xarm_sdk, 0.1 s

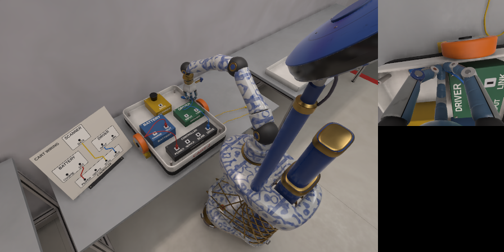R 626 -20 864, -1 -15 -99, -79 61 -9, 1, tips 0 -6 147, 12 6 147, -6 4 149. Base. Camera -183 661 1824, 50 -41 -76, -63 -78 1
arm.set_servo_cartesian([626.2, -19.6, 864.5, -174.9, -7.0, -128.5])
arm.set_gripper_position(8)
arm.move_thumb(0.0, -5.5, 147.4)
arm.move_index(12.4, 5.8, 147.4)
arm.move_middle(-5.6, 4.0, 149.4)
base.move(0.0, 0.0, 0.0)

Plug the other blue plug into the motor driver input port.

arm.set_servo_cartesian([626.3, -19.9, 859.7, -175.1, -6.9, -128.3])
arm.set_gripper_position(0)
arm.move_thumb(0.0, -1.0, 144.4)
arm.move_index(4.3, 2.4, 144.0)
arm.move_middle(4.3, -2.5, 143.4)
